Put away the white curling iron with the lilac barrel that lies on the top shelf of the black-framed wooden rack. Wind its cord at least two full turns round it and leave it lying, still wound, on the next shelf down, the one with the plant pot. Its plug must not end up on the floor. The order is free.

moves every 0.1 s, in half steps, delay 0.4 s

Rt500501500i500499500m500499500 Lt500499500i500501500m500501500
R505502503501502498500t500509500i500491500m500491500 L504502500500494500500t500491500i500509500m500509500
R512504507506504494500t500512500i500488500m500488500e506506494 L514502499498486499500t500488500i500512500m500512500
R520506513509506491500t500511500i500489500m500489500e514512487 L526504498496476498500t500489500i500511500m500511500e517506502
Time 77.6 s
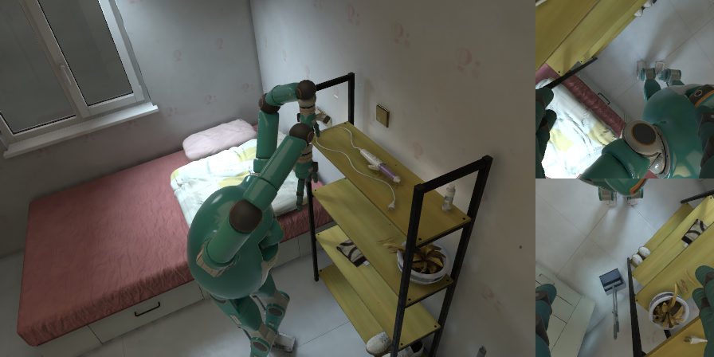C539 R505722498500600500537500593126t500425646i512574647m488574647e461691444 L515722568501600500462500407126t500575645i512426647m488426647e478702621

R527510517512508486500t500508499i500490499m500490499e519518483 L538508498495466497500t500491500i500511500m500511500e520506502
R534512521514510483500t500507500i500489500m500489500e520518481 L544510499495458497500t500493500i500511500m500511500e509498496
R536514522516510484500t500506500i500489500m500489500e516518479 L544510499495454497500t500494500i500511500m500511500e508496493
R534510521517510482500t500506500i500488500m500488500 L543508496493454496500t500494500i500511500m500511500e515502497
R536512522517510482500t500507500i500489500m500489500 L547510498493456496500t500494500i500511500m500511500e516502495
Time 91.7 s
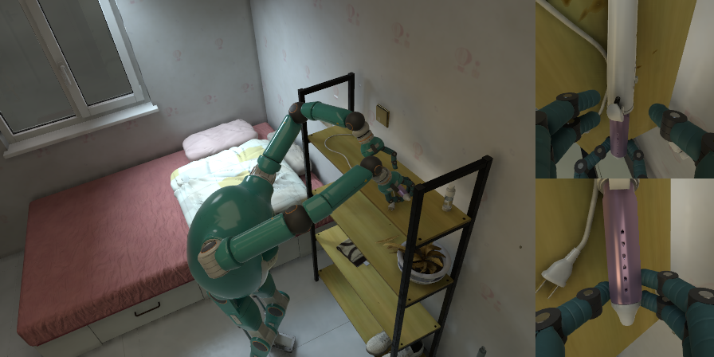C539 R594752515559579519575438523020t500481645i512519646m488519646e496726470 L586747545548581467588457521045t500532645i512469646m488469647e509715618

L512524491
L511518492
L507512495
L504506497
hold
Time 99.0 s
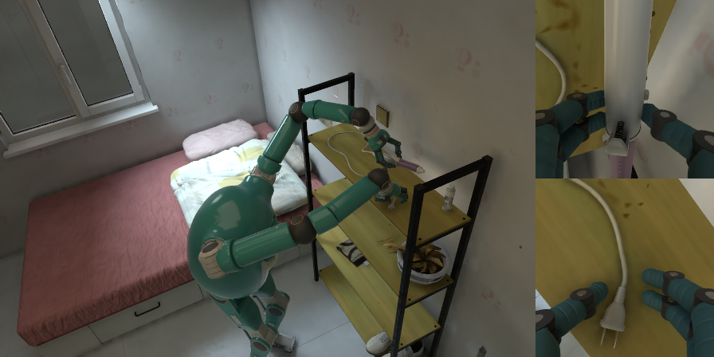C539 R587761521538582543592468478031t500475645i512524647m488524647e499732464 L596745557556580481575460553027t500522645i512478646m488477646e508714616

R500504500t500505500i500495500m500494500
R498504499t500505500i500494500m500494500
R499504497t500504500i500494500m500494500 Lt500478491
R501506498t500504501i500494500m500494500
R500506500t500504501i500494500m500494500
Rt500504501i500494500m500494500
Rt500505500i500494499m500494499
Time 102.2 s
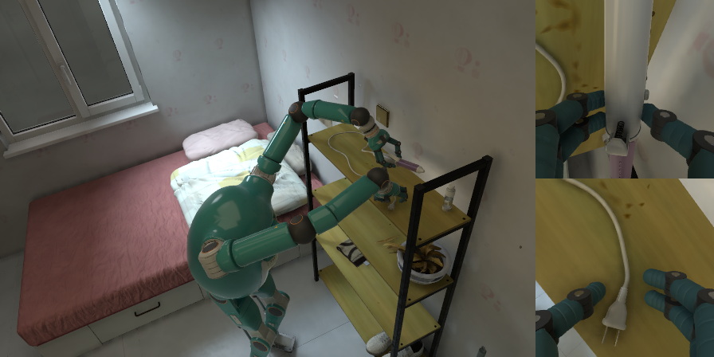C539 R586760520537582543593470477037t500472645i512526646m488527646e499732463 L596745557556580481575460553027t500522645i512478646m488478646e508714616

R493500487504510509500
R495500493503508506500
R496502495
hold
R499500497
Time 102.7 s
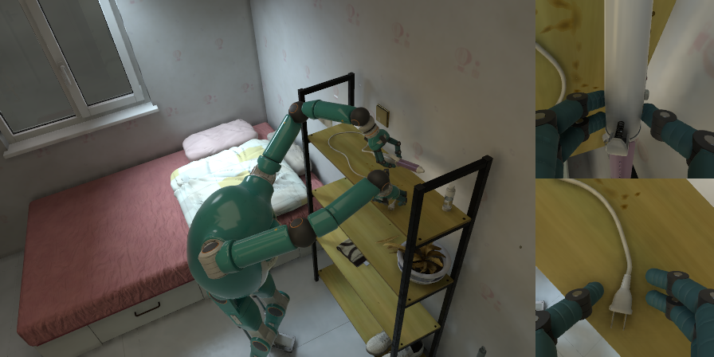C539 R584760517535583544592479467039t500471645i512528647m488528646e498731459 L596745557556580481575460553027t500522645i512478646m488478646e508714616

hold
hold
R500506500t500504500i500496500m500496500
R501512498t500512500i500488500m500489500
R502512496i500488500m500489500
R501506498t500512500i500488500m500488500
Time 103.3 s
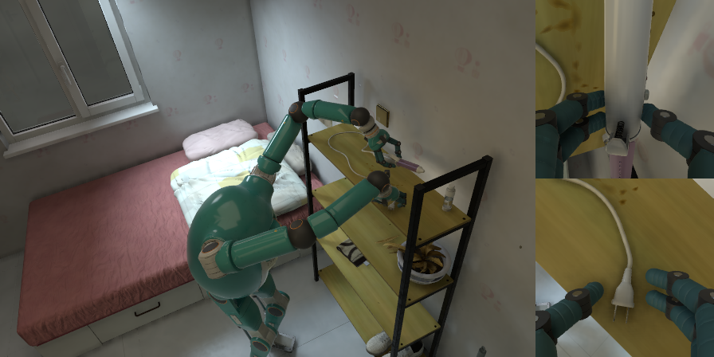C539 R583760516534583544592480466039t500471645i512528647m488528646e498731458 L596745557556580481575460553027t500522645i512478646m488478646e508714616

Rt500502500i500498500m500499500
R500502500t500509497i500493498m500493498
Rt500515493i500489495m500488495
Rt500520490i500485493m500483493
Rt500516492i500489495 Lt500478492i500520493m500520493
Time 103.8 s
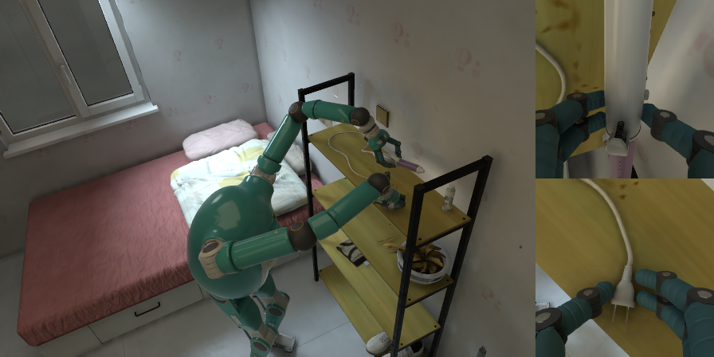C539 R583762516534583544592480466015t500484645i512515647m488517647e499732457 L596745557556580481575460553027t500522645i512478646m488478646e508714616

Rt500515493i500493497m500480492
Rt500513494i500497500
Rm500479492
hold
Rt500508497i500503501m500483494
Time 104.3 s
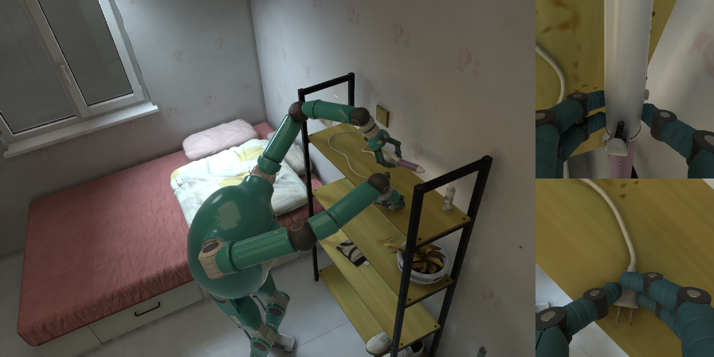C539 R583763516534583544592480466003t500489643i512502641m488518647e499732457 L596745557556580481575460553027t500522645i512478646m488478646e508714616

Rt500504500i500507503m500486496
Rt500504499
R498498499i500504502 L497496501
R496480503499500497500t500508497i500500501e502514505 L495478502499500497500e473462487
R493458505e499522527 L492458502e447422468
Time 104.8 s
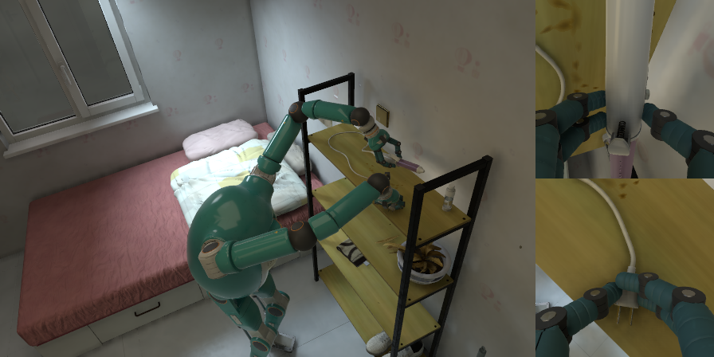C539 R583763516534583544592480466004t500488643i512501641m488518647e499732457 L596745557556580481575460553027t500522645i512478646m488478646e508714616

R495452502499500497500e488512555 L492448502497500496500e439406453
R499480497500502500500t500510496i500498499m500486495e484508571 L499476502500500500500e468438458
R506514497502502505500t500513495i500496498m500484494e490514560 L510508499503500504500e503480474
R510526499t500516493i500495497m500482493e501514532 L514522496
R508518498t500514494
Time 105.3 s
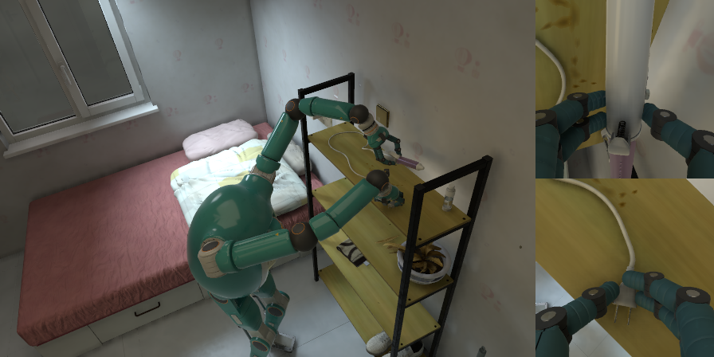C539 R583755517536582544591478466007t500486645i512506644m488517647e498734462 L595738557558579480574459553027t500522645i512478646m488478646e500701611

Rt500507497i500503501m500486495
Rt500506498m500486495
Rt500506498 E476500
Rm500487495
hold
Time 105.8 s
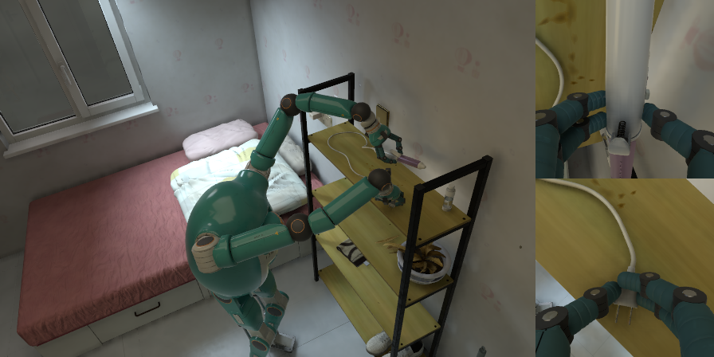C539 R584758516534583544592481465004t500488645i512501642m488517647e497737470 L597739557556580481575460552027t500522645i512478646m488478646e500699607

hold
hold
hold
hold
R489482491496498494500 L495498498498502504500
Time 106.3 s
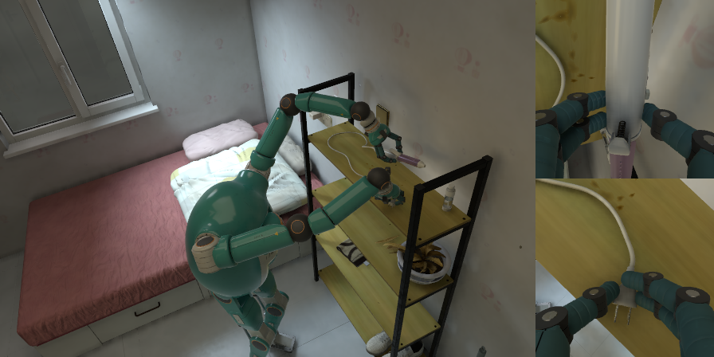C539 R584757516535583544592480465007t500486645i512505643m488517647e497737470 L596739557556580481575460552027t500522645i512478646m488478646e500699607

R475462482490496487500t500509496m500487495 L485494495498506505500e503508512
R458442472485496480500 L477490492498510505500e506514520
R445430467481494474500 L472490490499512508500e504514519
R435420454478492471500 L470490489498512510500e507516518
R429412438477492468500t500511495i500498499m500485494 L470490489496512509500e506512516
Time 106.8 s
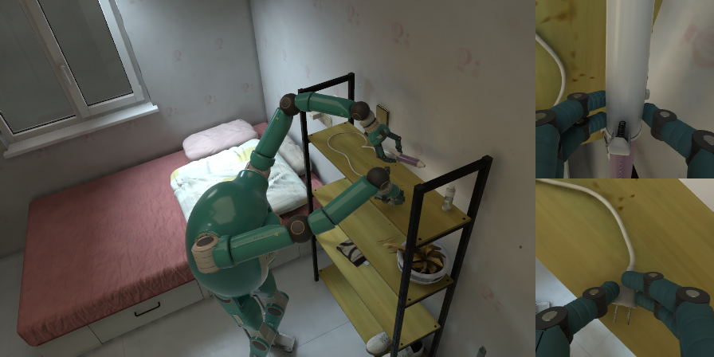C539 R582754515537583542591476466007t500486645i512505643m488517647e497738463 L595738557555581480576461552027t500522645i512478646m488478646e500699609

R426412426477492468500t500513494i500496498m500483493 L472492490496512509500e501508512
R424414416477492468500t500515493i500495498m500481492 L474492489498512510500
R426422410478492471500t500517492i500494497m500479491 L476494489499512508500
R428422407477494472500t500519491i500494498m500477490 L478492490497512507500
R426424406477494472500t500519490i500495497m500476489 L475492491496512509500
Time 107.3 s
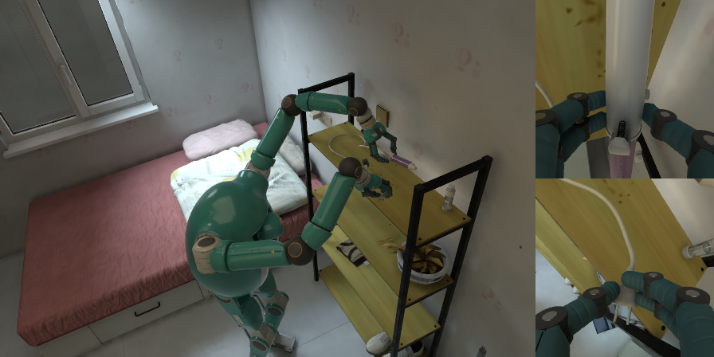C539 R566734502557577530582448478006t500487645i512505643m488517647e492736440 L588736554546584472584468544027t500522645i512478646m488478646e501703613

R426424406479492473500t500520490i500496498m500475489 L475492491496512509500
R427426404479492473500 L474494490498514510500
R429428403479494473500t500517492i500499500m500476490 L474494490497514512500
R432428402480494471500t500510496i500504503m500481493 L473494488497516512500
R432426402482494472500t500506498i500507504m500484494 L470494489495516511500
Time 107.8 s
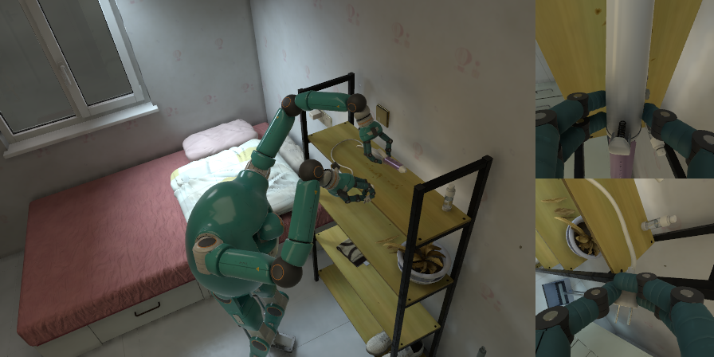C539 R547713477575563519565424496002t500488644i512498640m488517647e480731419 L581735551536587465591476535027t500522645i512478646m488478646e502703614

R432426402481494474500 L470494489495516511500
R432426402481494474500 L470494489496516514500
R434426401481496474500t500508497 L471494487496518514500
R435426399481496474500 L471494487496518514500
R437426400481496474500 L471496487497518512500
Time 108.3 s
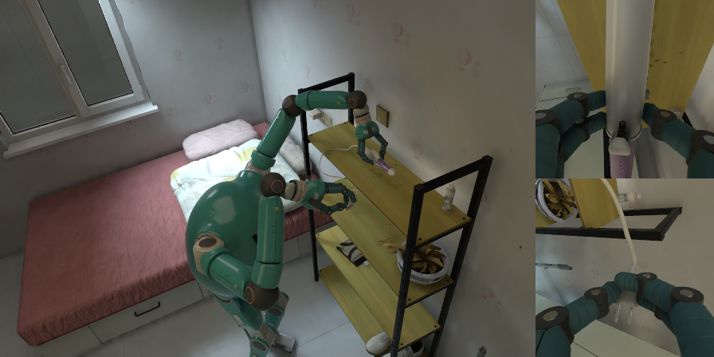C539 R529693450589544514542411515005t500487645i512502643m488517647e461730402 L573733548522588458597487522027t500522645i512478646m488478646e503704614

R437426400481494474500 L470496489495518511500
R437426400481494474500 L470494489494518513500t500477490m500518494
R437426400481496474500 L470494489496516514500
R437426400481496474500 L469494486496518514500
R437426400481494474500 L469494486496518514500
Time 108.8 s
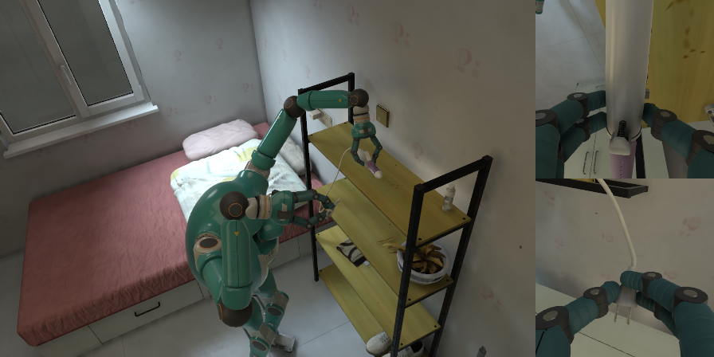C539 R511672424596524512519407532006t500487645i512504644m488517647e445730394 L565732544504588453600498506027t500522645i512478646m488478646e504704612

R435424405480496471500 L465496485497518512500
R429420414479496469500t500509496i500499499m500484494 L458496481499518513500
R421418447481496468500t500512495i500497499m500482493 L448500479504518511500
R418420497485496469500t500514494i500495498m500480492 L440504478512514503500
R429430527488496473500t500515493i500495498m500479491 L442504483514510498500e487492505
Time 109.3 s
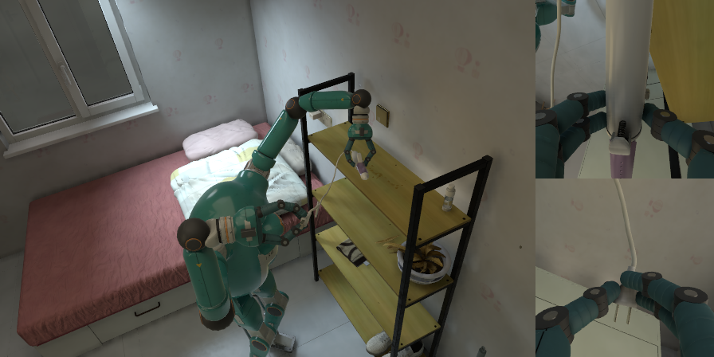C539 R494652397599502515495413548006t500487645i512504644m488517647e435724393 L556731541486586450599511490027t500522645i512478646m488478646e506705610

R451448537491496481500t500515493m500478491 L458506492513506495500e489494506
R476470529494498489500 L478506499511502496500
R494488515 L494504499
hold
hold
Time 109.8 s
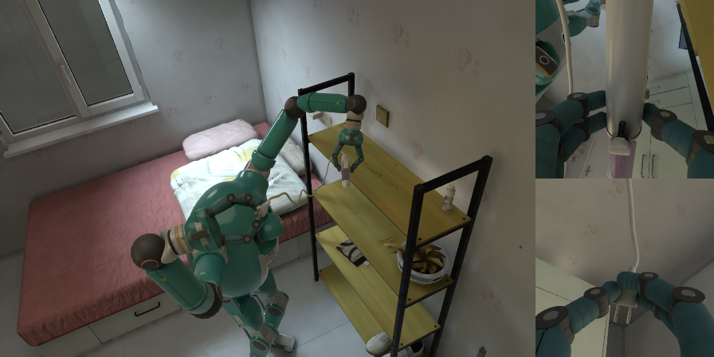C539 R474631391595479521470425559003t500488645i512500642m488517647e430715396 L542732536477588459596516479027t500522645i512478646m488478646e504703609

hold
hold
hold
hold
hold
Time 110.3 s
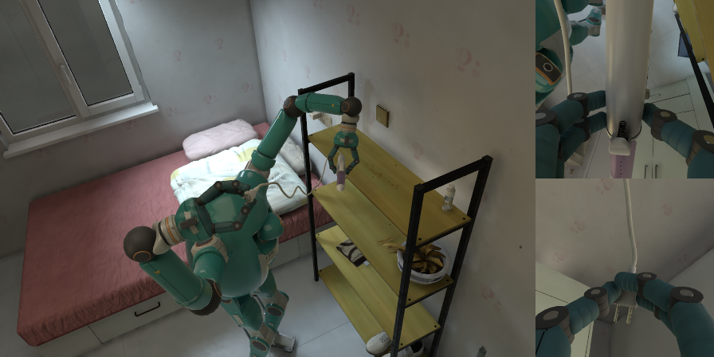C539 R472629394595476522468427561003t500488645i512499642m488517647e430715397 L540733536478590463597515479027t500522645i512478646m488478646e504702609

R498498504498498499500 L497498501501502498500
R491488516496496494500 L488502501506504496500
R482476531493494490500 L478508501510506491500
R474462548491492485500 L461512500516516483500
R470454557488492482500 L448512499519528478500
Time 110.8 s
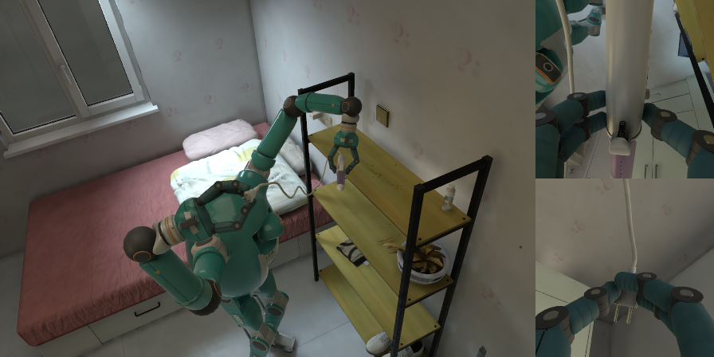C539 R472629394595476522468427561003t500488645i512499642m488517647e430715397 L540733536478590463597515479027t500522645i512478646m488478646e503702609

R475462546488496484500 L441508496513540475500
R485472524490498487500t500509497i500503502m500481493 L442502492507548479500
R490482502496502489500t500507498i500504502m500483493 L447496487500552485500
R492490488498504490500 L450490484496554489500
R490494478499508493500 L453484483490554493500
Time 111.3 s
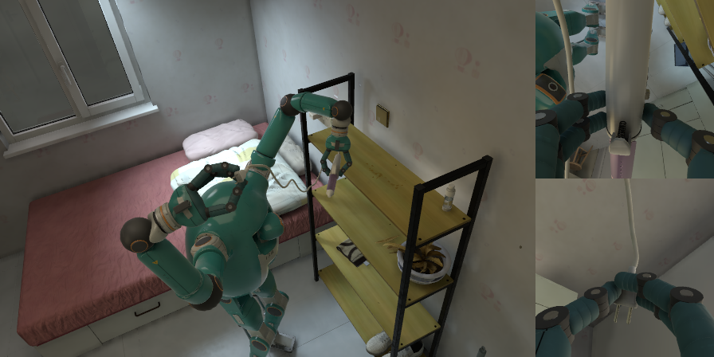C539 R467620405590467530456437564003t500488645i512499642m488517647e432711399 L531735536486596477594505465027t500522645i512478646m488478646e499699610

R490498469500510496500 L455478482486554498500e507506503
R486502463500510496500 L458474481481552503500e510508502
R485506454502512496500 L461468480478552506500e511508500
R483510449502514496500t500510496m500484494 L461462480475548511500
R475508447502514496500 L458456481472546514500
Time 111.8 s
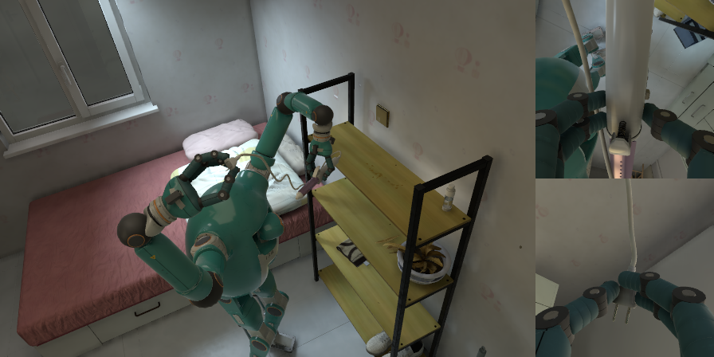C539 R464617404588461528454443568006t500486646i512503643m488516647e431711399 L517734533488597480566492425027t500522645i512478646m488478646e498699611

R473510448503514497500 L458452486470540517500
R475510454503514499500 L463452490472534518500
R481510463503512499500 L475462493477526516500
R488506473503508499500 L484474493484516512500
R493504486 L493486497492508508500
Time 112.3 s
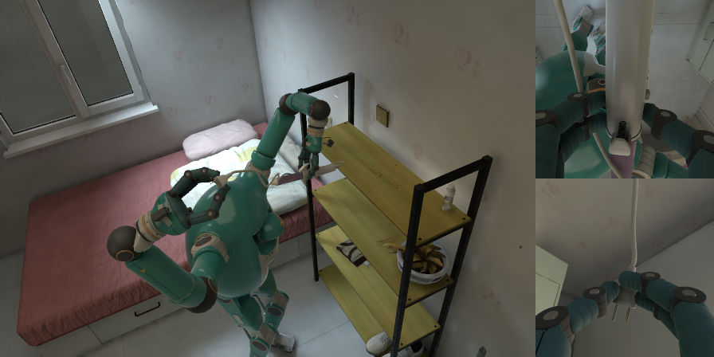C539 R459619391589458517460444572006t500486646i512503644m488516647e426714397 L505724527469589468528477407027t500522645i512478646m488478646e500701611

hold
hold
hold
hold
R493502490500504500500 L496482500492504508500
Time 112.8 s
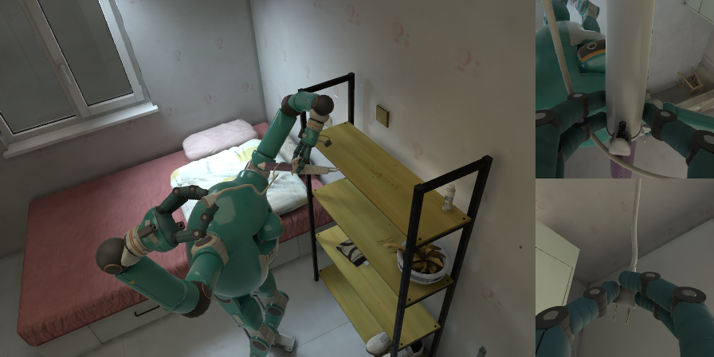C539 R455620383590457510465443574006t500486646i512503644m488516647e423715396 L500716526453580462515465407027t500522645i512478646m488478646e502702610

R485504480500508500500 L488462501486508516500
R472508470503510499500 L481438503477512527500
R463512466503512499500 L478418506470516537500
R458512466500514500500 L486402511469514545500e521516496
R459510475498512499500 L493394516471508551500t500476489i500518494m500520493
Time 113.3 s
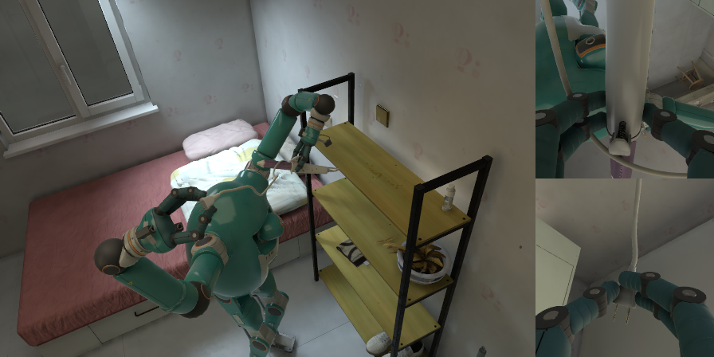C539 R454621381590457507467443575006t500486646i512503644m488516647e422715396 L499712526448575460515462409027t500522645i512478646m488478646e502702610

R461506489496510498500 L506390520478504556500
R464504502496506500500 L518390523482500560500
R461500513494502499500 L533392525488496561500
R463498525490500498500 L542398528493492560500
R461494538488498497500 L553406523499490561500
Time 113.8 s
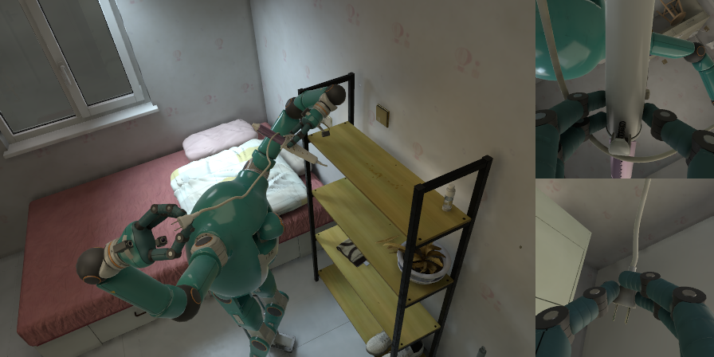C539 R443624374590456498474443578006t500486646i512503644m488516647e415717394 L495686529420536452526448419027t500522645i512478646m488478646e506705610

R462492547486496496500 L563414521504488561500
R462488555485492494500 L572426515509486559500e510512502
R464488563484490493500 L579440509513486558500e510512502
R465488570484490493500 L582456502519484556500e507508503
R464486576482488492500 L582470497524484554500
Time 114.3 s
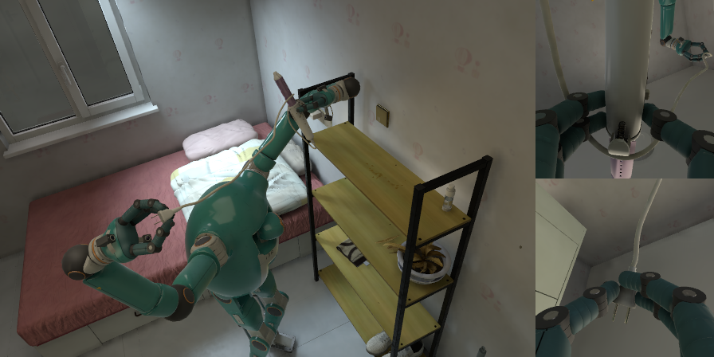C539 R433623382589455502473451583006t500486646i512503644m488516647e412716395 L507658535418487444557469424027t500522645i512478646m488478646e509707609

R467486584480488491500m500485494 L583490491529484552500
R470484587478486490500t500511495i500499499m500484494 L582506484533482550500
R477486592476484489500t500510496i500501500m500485494 L578526478537482545500
R479486598474484489500 L572544475540484542500
R483488602474482489500t500511496i500500499m500484494 L562562473545484537500
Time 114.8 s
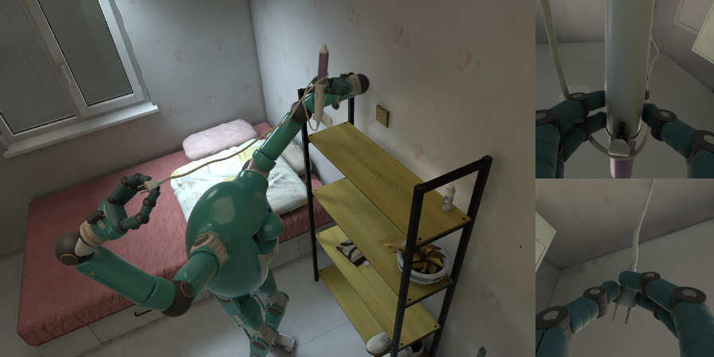C539 R423619401585450518462467586006t500486646i512503644m488516647e412713397 L530647535440463429571517432027t500522645i512478646m488478646e511709609

R486488605474482489500t500513494i500498499m500482493 L552574473550482531500
R492488608474482489500t500511496i500499500m500484494 L539586476554482522500
R497490610474480490500t500509496i500501501 L527592479556486516500
R504492609473480492500 L515598487560488509500
R511492608473482492500 L503600493561488501500
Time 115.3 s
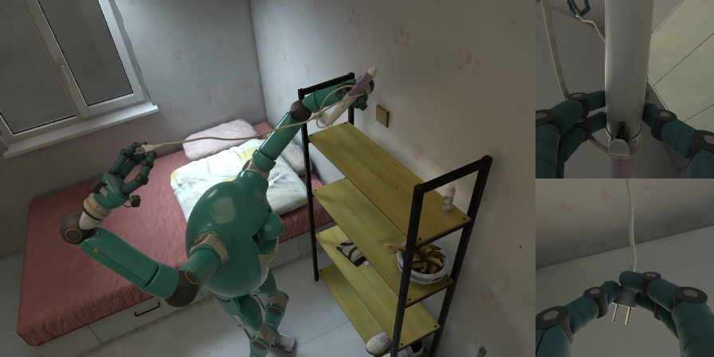C539 R418616428575449542447491584005t500487646i512503643m488516647e418707401 L548661528465479409566564460027t500522645i512478646m488478646e509708610

R519492605475484493500 L494598504560490494500e481484503
R524494603476484494500 L488596512559492489500
R533494598478486495500 L487596520559494485500
R540494597477488497500 L482590525558498482500
R547494595479488497500 L480586530560502478500e479486502
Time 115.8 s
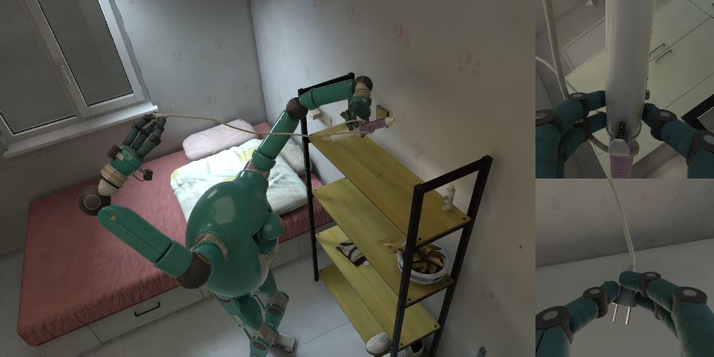C539 R419614458563457564434515574006t500487646i512503643m488516647e428698409 L552688524477528407564576507027t500522645i512478646m488478646e505704609

R554490596482488496500 L480582535559504476500e482490505
R558486596485492495500 L479574537554506472500e481490509
R563482596486494496500 L476568535551512470500e484494511
R565476595492494494500 L473560532549518469500e485496509
R569470592494496493500 L470550528545524467500
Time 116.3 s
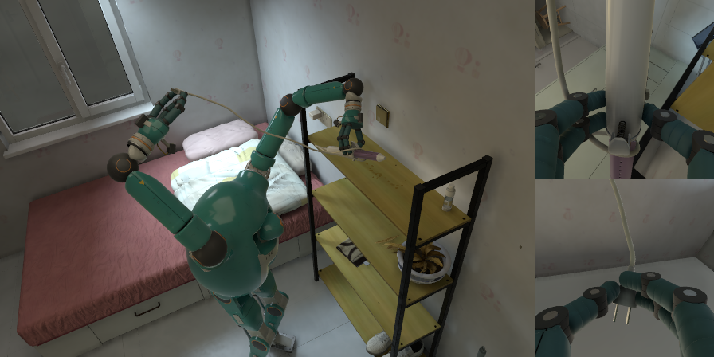C539 R430613485553469579427531562006t500487646i512503643m488517647e440691420 L548713532488575435576549543027t500522645i512478646m488478646e500700611

R571466582499500493500 L469542521541532468500
R570464570502502495500t500510496i500499500 L468534512535540470500
R571464553504506495500 L467528505530546472500
R572466536506508496500 L470522500526550476500
R570470520508508497500m500483494 L471516496523552482500
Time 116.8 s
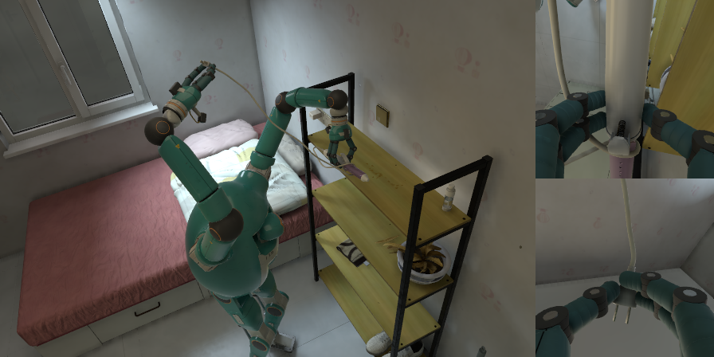C539 R448606510549473583427539556006t500487646i512503643m488517647e450686436 L541730541507596472592505539027t500522645i512478646m488478646e495698614

R568474504509510500500t500513495i500498499m500481493 L472512494521554487500
R567478488510510502500t500515493i500496498m500479491 L473510492517558490500e505504502
R563482476511510505500 L474506490515558491500
R564486465511512505500 L478504490513558495500
R561490455510512507500t500514494 L478504490512560499500
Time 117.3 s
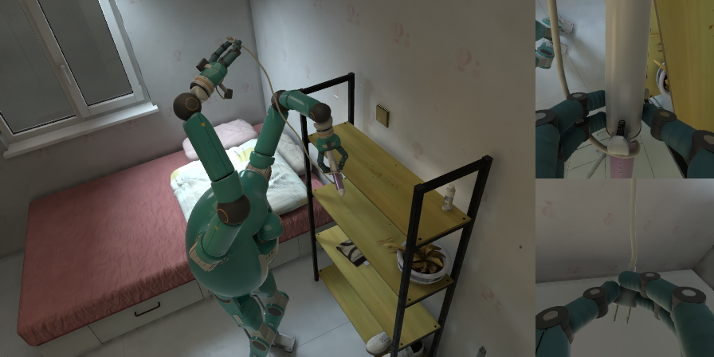C539 R467597519554467578432537563005t500487646i512503643m488517647e454684446 L533736542519598489598481492027t500522645i512478646m488478646e492697614

R558492443512510507500 L479502488509560500500
R557496436512510508500 L481498489508560501500
R554500428511510509500 L482496487505562502500
R551502420512510512500e497512468 L482496486503562503500
R546506411512510512500 L482494486500560504500
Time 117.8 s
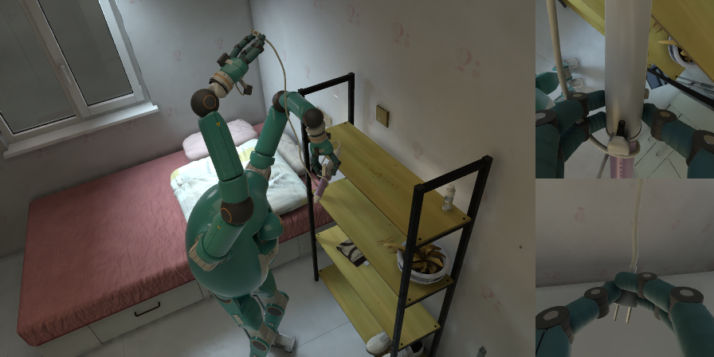C539 R484593508563463569437527573003t500488645i512499642m488517647e456685445 L527737539518598490577480440027t500522645i512478646m488478646e493697614

R541512402512508512500 L484492486499560506500
R534516395512508512500 L485488485494560508500
R531522385514508513500 L488488484491560511500
R521530374514508513500 L488482484486558511500e524516500
R513536368514506513500 L488478482481556513500
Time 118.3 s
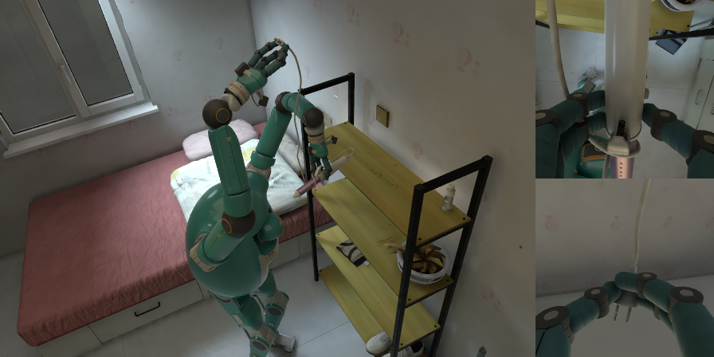C539 R498594486572463559441512580003t500488645i512499642m488517647e456689436 L522736536507599486533484407027t500522645i512478646m488478646e497699612

R499536368513506510500i500498499m500477490 L488474482477550516500
R496540376513506510500t500517492i500497498m500475488 L490474483475544517500
R490530404509504509500t500519491i500495497m500473487 L492476488478532514500
R491520437507502505500t500520490m500472487 L494482493484522511500
R494510469 L495490496491512505500
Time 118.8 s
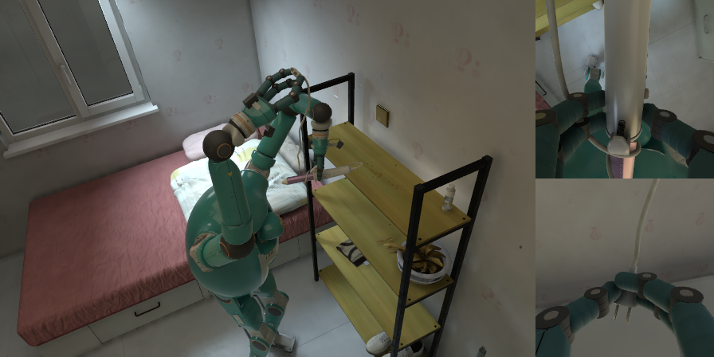C539 R503603452580465549446496584003t500488645i512499642m488517647e454698421 L518731531485595473486471405027t500522645i512478646m488478646e502702611

hold
L500500500500500500500
hold
hold
hold
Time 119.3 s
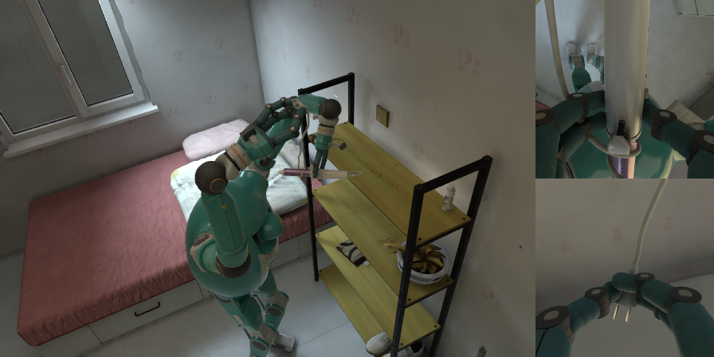C539 R501608437582466546448489585001t500489645i512497640m488517647e452702414 L517727528471590466473459413027t500522645i512478646m488478646e505704610

R491506481503500499500 L494488499493506506500
R482512457504502500500 L486474496485512513500
R471518428509502500500 L478456490477516523500
R459522410512502497500 L470442489469520530500
R454522405513502495500 L462426492465522539500
R452516411512502492500 L460414496465520544500
R449510423511502490500 L462402503468516547500e517514497
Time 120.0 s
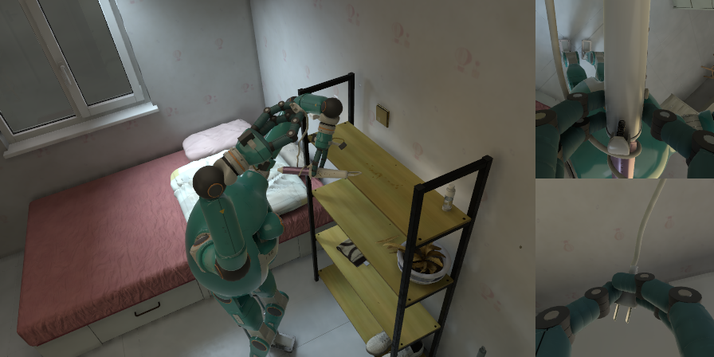C539 R499609431583465545449487585001t500489645i512497640m488517647e449705410 L515723528463585462472451418027t500522645i512478646m488478646e506705610

R450508434512502488500 L465394511471512551500
R451506448508500486500 L472388518476510555500
R452504461506500487500t500519491m500471486 L482382525479508556500
R453502477502500486500 L495378531483506558500
R454502491499500487500 L506376536487504560500
